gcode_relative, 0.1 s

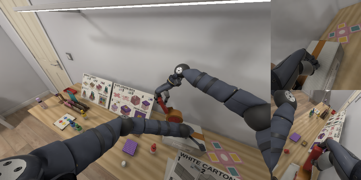R 556 -31 1148, -20 -22 -96, 9 97 -24, 17, tips 14 29 124, 22 61 125, 5 61 126, -11 50 120, -27 55 109. L 497 -234 917, 2 -3 -100, -77 64 -4, 0, tips 13 -49 122, 21 -48 124, 4 -48 124, -12 -51 122, -27 -53 109. Base. Camera 128 25 1570, 75 21 -63, 27 -96 0

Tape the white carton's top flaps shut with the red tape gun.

T1 G91 G1 X1.1 Y4.2 Z-0.1 A0.0 B0.0 C0.0 S2.2
